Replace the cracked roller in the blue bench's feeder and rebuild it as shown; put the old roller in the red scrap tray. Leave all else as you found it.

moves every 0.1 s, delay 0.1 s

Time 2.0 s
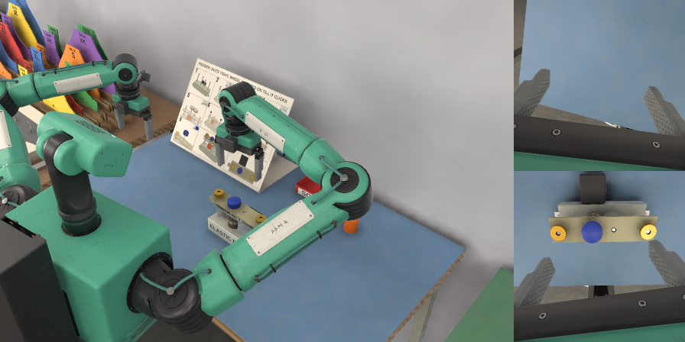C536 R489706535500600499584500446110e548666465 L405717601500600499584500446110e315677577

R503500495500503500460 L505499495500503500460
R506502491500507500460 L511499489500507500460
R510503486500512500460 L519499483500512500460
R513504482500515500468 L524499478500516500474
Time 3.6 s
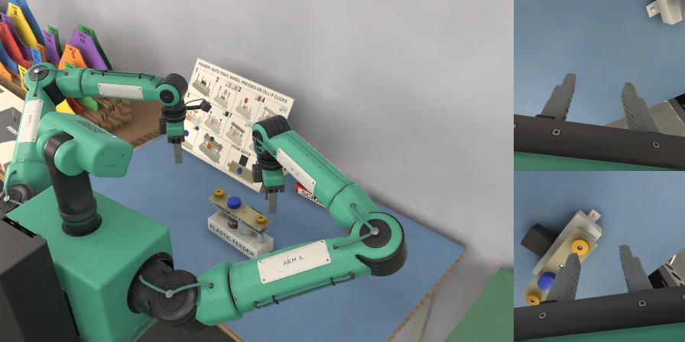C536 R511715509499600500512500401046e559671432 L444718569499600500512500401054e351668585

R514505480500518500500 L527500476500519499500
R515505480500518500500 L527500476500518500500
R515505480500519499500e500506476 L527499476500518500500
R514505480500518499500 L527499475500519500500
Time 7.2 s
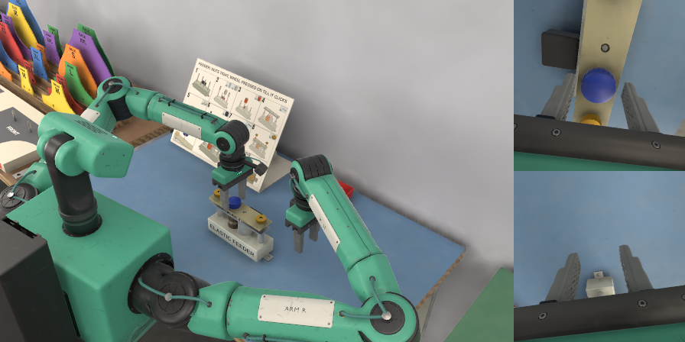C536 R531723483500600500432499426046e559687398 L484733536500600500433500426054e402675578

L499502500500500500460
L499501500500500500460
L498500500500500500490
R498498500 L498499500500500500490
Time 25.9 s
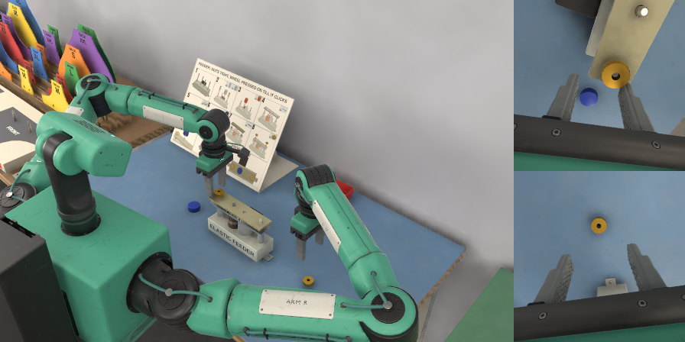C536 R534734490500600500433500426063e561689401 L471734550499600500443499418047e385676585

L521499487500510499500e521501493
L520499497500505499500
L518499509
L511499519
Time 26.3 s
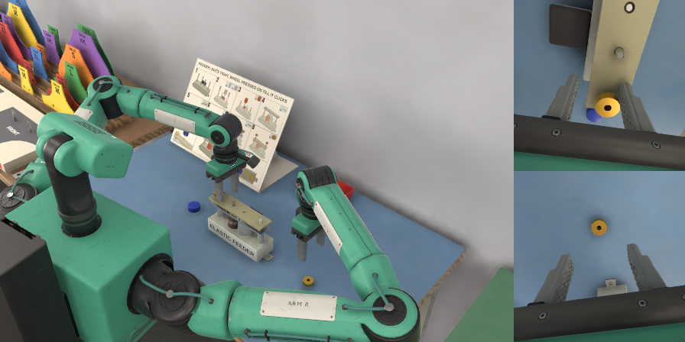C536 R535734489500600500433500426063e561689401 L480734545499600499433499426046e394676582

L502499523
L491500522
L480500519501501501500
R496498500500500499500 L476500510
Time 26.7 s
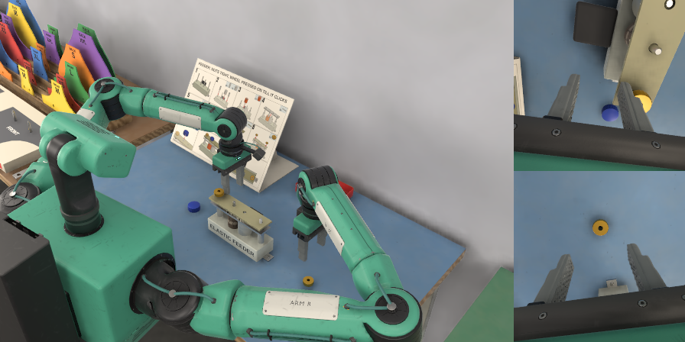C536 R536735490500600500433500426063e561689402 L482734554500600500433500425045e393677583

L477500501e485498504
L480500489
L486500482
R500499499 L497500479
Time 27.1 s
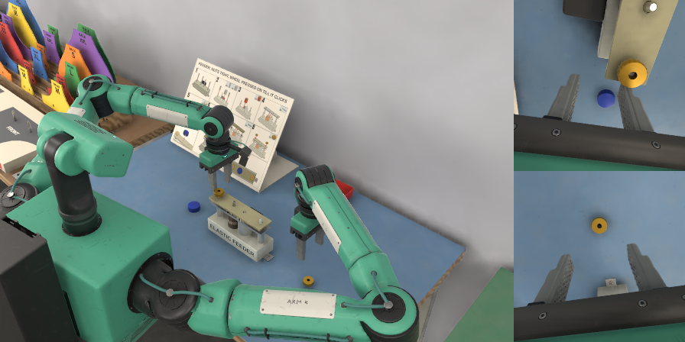C536 R535734490500600500433500426063e561689402 L473733555500600500433500426046e385676585

L508500479
L517500481
L520500487
L519500498
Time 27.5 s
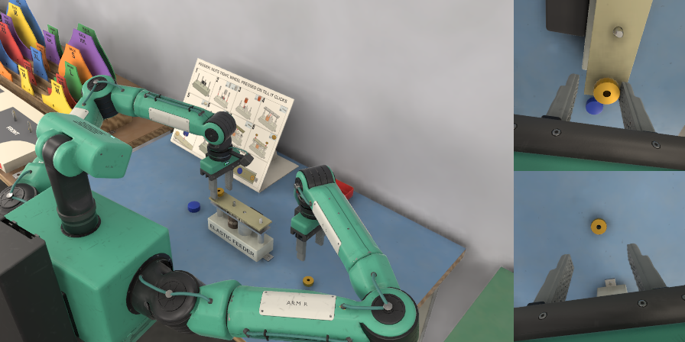C536 R535734489500600500433500426063e561689402 L477733546498600500432499427047e392676583

L518500510e512499495
L512500520e503500499
L502500524
L490500521
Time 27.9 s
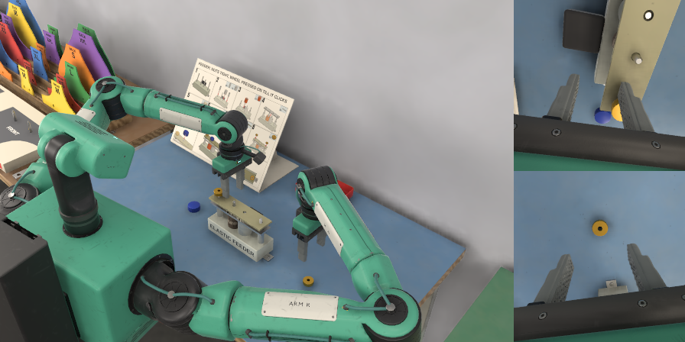C536 R536735489500600500433500426063e561689402 L484733549500600499433499426046e395676582

L481500518
L477500509
L477500501
L480501489
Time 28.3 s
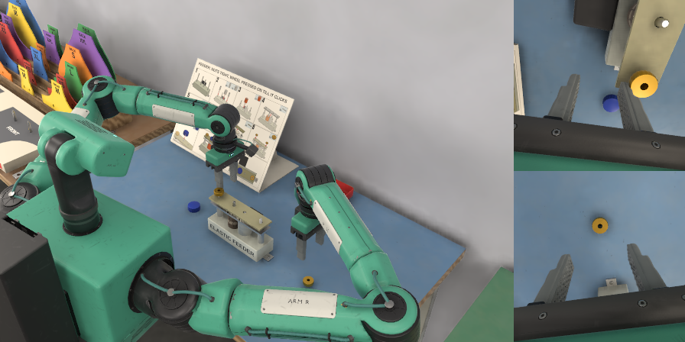C536 R535735490500600500433500426063e561689402 L477733557500600500433500425045e389677584

L486500482
L497500479e505496497
L508500479
L517500482
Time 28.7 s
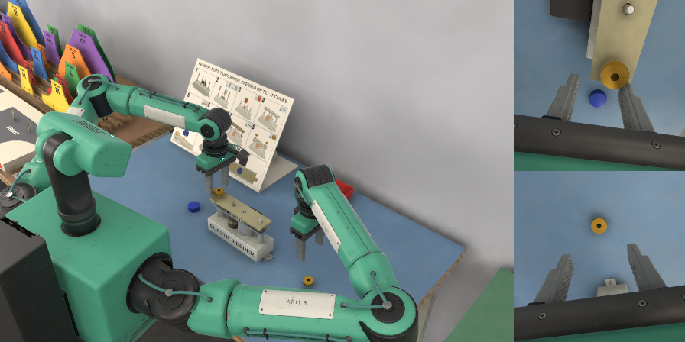C536 R534734489500600500433500426063e561689402 L473733549499600500432499426046e388675584

L519500488
L518500499
L517500510
L510500519
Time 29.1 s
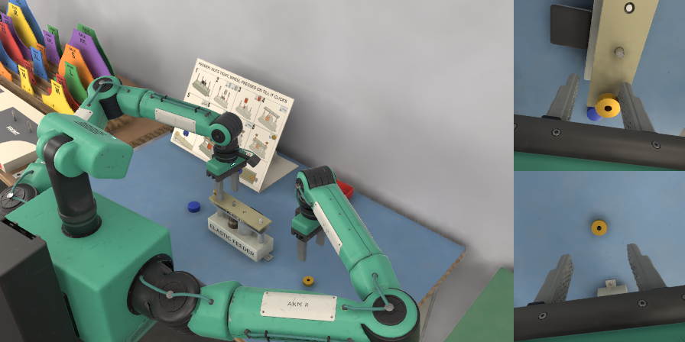C536 R535735489500600500433500426063e561689402 L481733546499600499433499426046e394676582

L501500522
L490499521e488500505
L481500518e484499506
L477499508
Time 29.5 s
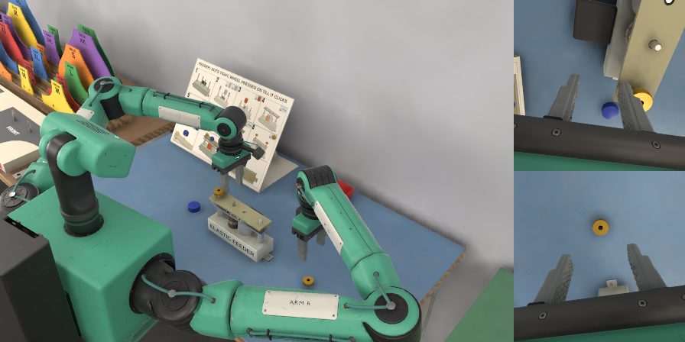C536 R535735490500600500433500426063e561689402 L481733555500600500433500426045e393677583

L478499500
L481499489
L486499481
L494499476
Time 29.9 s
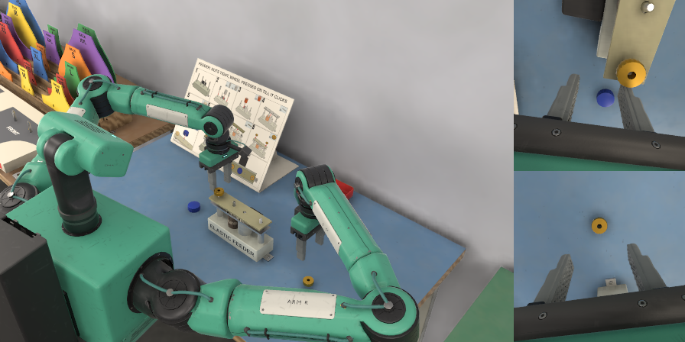C536 R535734490500600500433500426063e561689402 L473733555499600501433500426046e386676585

L501499473
L502499482
hold
hold
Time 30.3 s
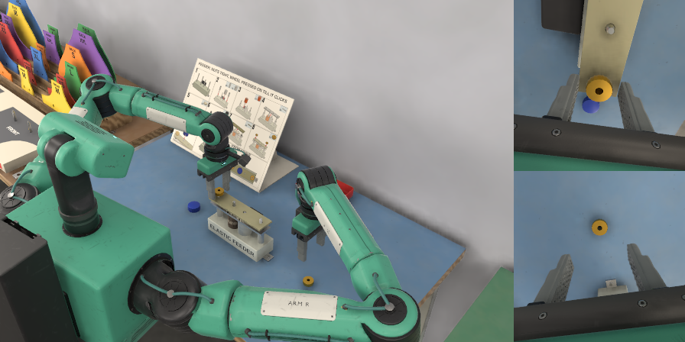C536 R535735489500600500433500426063e561689402 L473733546499600500433500426046e388675584

L498500500500500500460
L499500499500500500460
L499499499500500500460
L498499499500500500490
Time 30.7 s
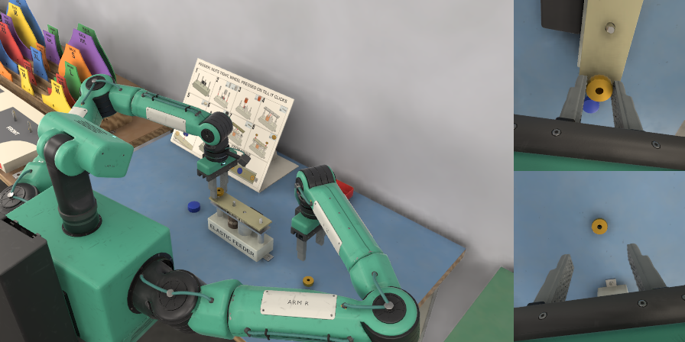C536 R535735490500600500433500426063e561689402 L473733546499600500433500426029e388676584

L498499499500496499490e499497499
Re500496501 L498498499500477499490e499492497
L498497499500460500500
L499496499499468500500
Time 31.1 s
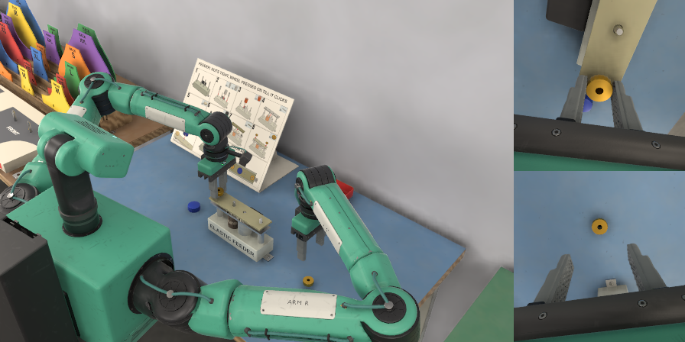C536 R535735490500600500433500426063e561688402 L473733546500600500458500409029e388673583

L499496500
L498497500500498500500
L498498500
hold
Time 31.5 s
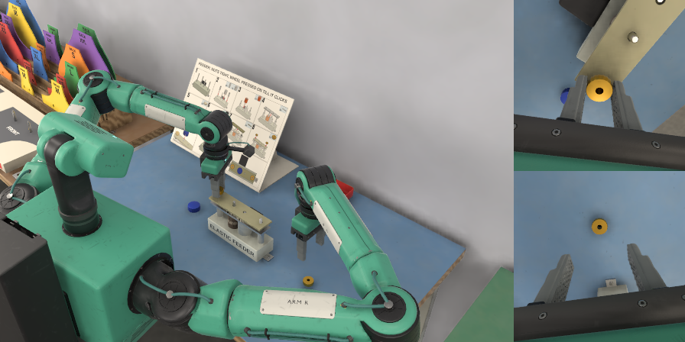C536 R535735490500600500433500426063e561688402 L473732546500600500469500405029e387672583

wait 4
L498499500
hold
hold
R495491503 L498490501
R489484508 L497483504500501500500e497492498
R477483520 L494483513500504500500e490494501
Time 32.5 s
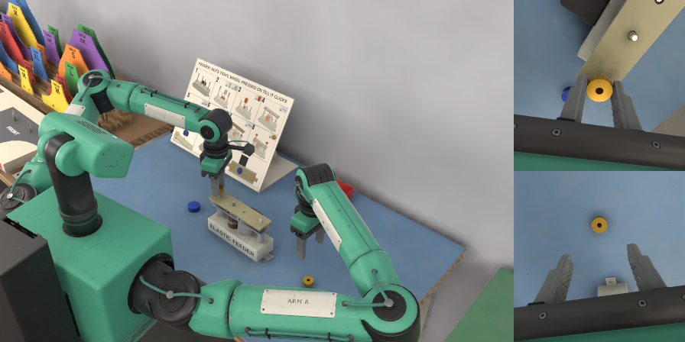C536 R534732490500600500433500426063e561687402 L473729546500600500469500405029e387672583

R466487530 L491489524500508500500e486501505
R460492537 L488494539500514500500e480509509
R459496538 L486498547500518500500e477512510
R458499537 L485504547500519500500
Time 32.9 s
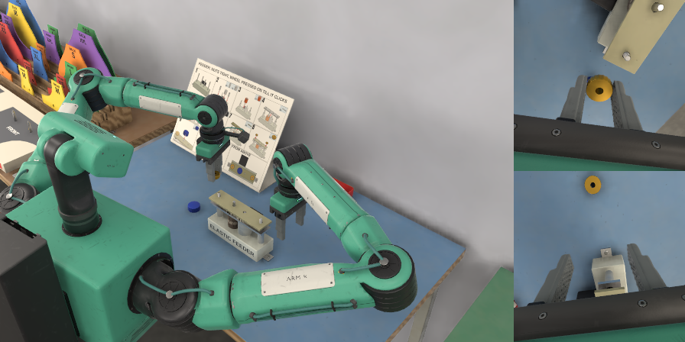C536 R520728503501600499433500426063e561678418 L469725559500600500454500411029e381671584

R458499537 L487510541500518500500
R458499537e488483556 L489524533501514500500
R459499537e485484555 L491538525501510500500
R460500536e483488553 L494548517
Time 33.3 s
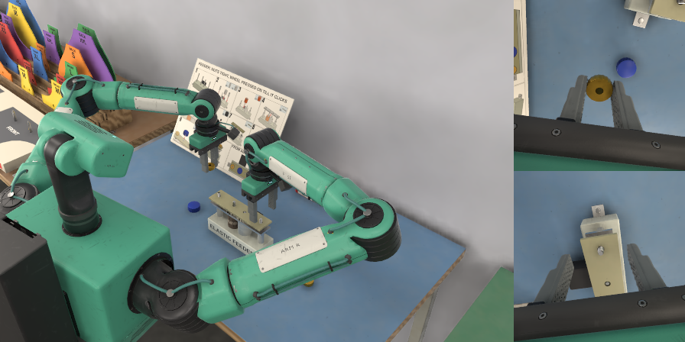C536 R503728519501600499433500426063e557670442 L464733575499600500435499424029e372678588

R462503534e482492549 L496551510
R472510524e487499536 L498548503
R484517513e494506522 L499539500
R494521504501500501500e500510512 L500529498
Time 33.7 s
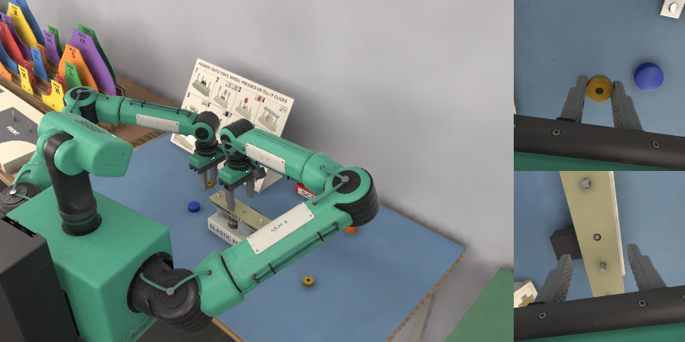C536 R489731531501600499433500426063e550666461 L462754579499600500433499426029e371689591

R499519500 L500522498
R500511499 L500515499
L499509499
L499503499
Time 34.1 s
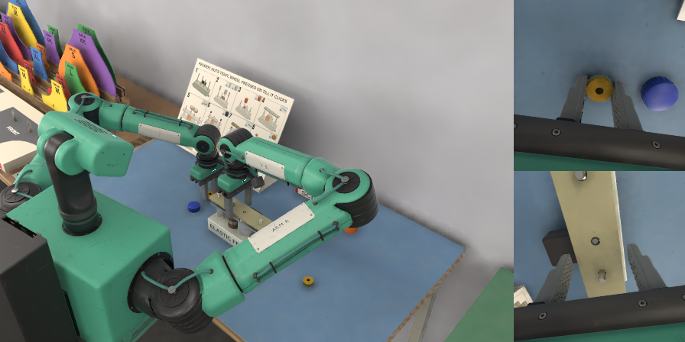C536 R489738532500600500432500426063e550669464 L463763579499600500433500426029e371694592

R500499499
hold
hold
hold
hold
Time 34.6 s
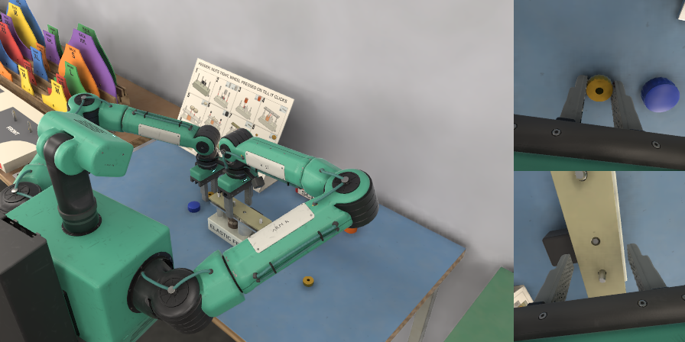C536 R489738532500600500433500426063e550669464 L463763579500600500433500426029e371695592

R499499499500500500480 L500500499500501500518
L500499499
L499499500500500500500
L499497499
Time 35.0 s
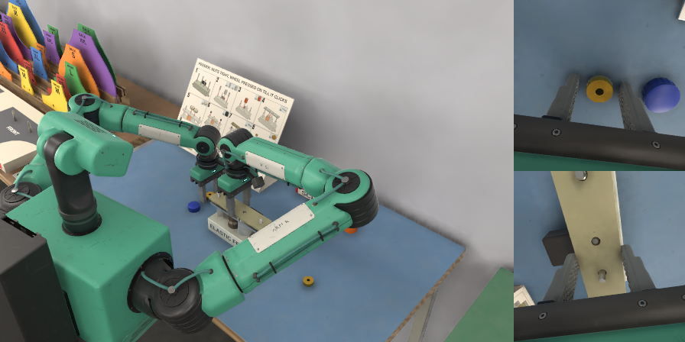C536 R489738532500600500432500426049e550669464 L463764579500600500432500426047e372695592

L499489499
R499498499 L500477499
R499490499 L500462498e500481497
R500481499 L500450497e500476496
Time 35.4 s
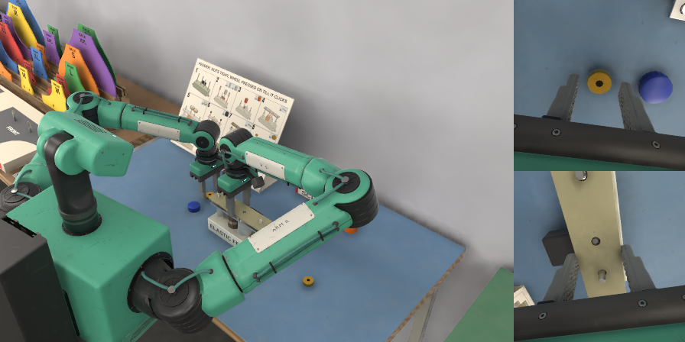C536 R489737532500600500432500426049e550669464 L463757579500600500433500426047e371693591

R505476496 L501444492e502472494
R513476492 L503445486500500500486
R528484485 L507452476
R541492478e516508462 L510461466
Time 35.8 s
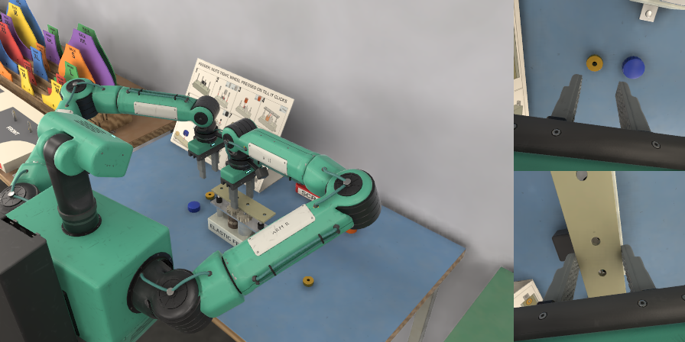C536 R495728529500600500433500426049e552667457 L464733573500600500433500426033e372679588

R548497474e517511456 L513477455
R550498473e515514455 L514492448
R549499474e512515457 L514502449
R549499474e509515458 L511507456
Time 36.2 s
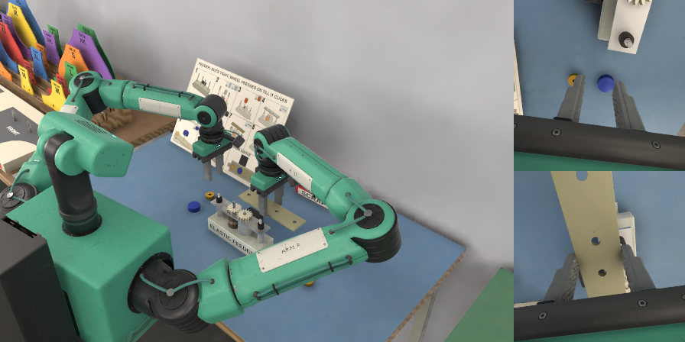C536 R516728519499600500433500426049e559673437 L471727554499600500433500426033e383674585

R549498475e507515460 L506516472
R547499475e505516463 L502523488
R544503477e503515467 L499525497
R539511479 L498521500
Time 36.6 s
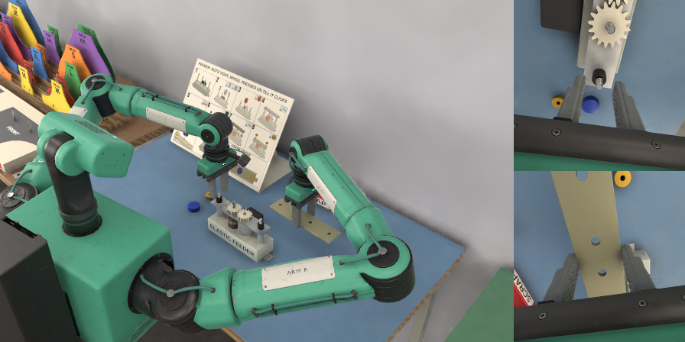C536 R534728510499600500433500426049e561678424 L473735546499600500433500426033e388675584

R530526484 L498512500
R521542489499501499500
R512550493
R506551496e503517497
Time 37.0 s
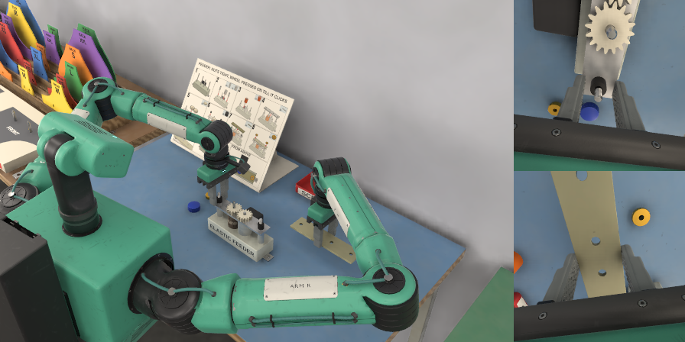C536 R546742504500600499432499427049e563686414 L473739546499600500433500426033e388678585

R502545498e502511502
R499535500
R498526500
R499519500
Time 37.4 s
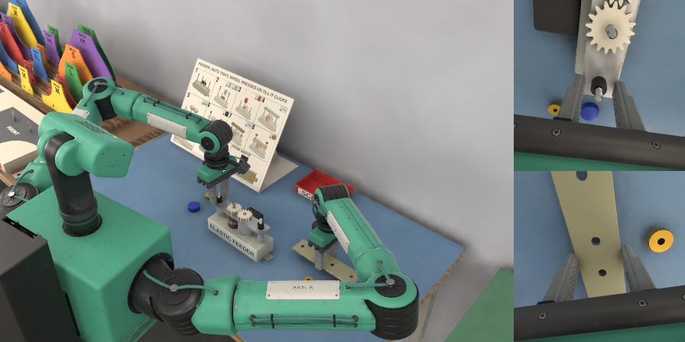C536 R547761503500600499432499427049e564693414 L473739546499600500433500426033e388678585

R499512500
R499507500
hold
hold
